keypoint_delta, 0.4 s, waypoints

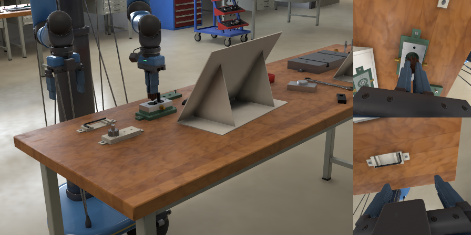R -368 440 1489, 0 100 0, -72 0 -69, 94. L -98 475 1615, 0 100 0, -68 0 74, 11. Base. Camera 571, -1 34 94, 100 3 0

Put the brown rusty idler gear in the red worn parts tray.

R500500500500500500500500500 L545466541508501493493501509 B500500500
